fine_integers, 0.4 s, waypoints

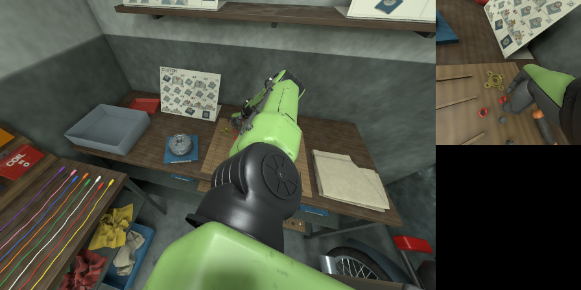R 239 -703 52, -6 12 -99, 81 -57 -12, 14, tips 15 26 124, 15 67 125, 7 43 75, -10 41 66. Base. Head -66 52. Camera 80 -69 707, 25 -56 -79, -91 -41 0
23886,-70283,5224,-26668,-13761,9,1380,1473,2641,12443,1513,6734,12547,660,4307,7463,-976,4058,6566,0,0,0,-11527,9089

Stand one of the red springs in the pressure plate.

23844,-70230,3247,-29901,-9391,34,1349,1450,2666,12478,1500,6752,12549,656,4310,7476,-975,4067,6567,2,0,-3,-11523,9089
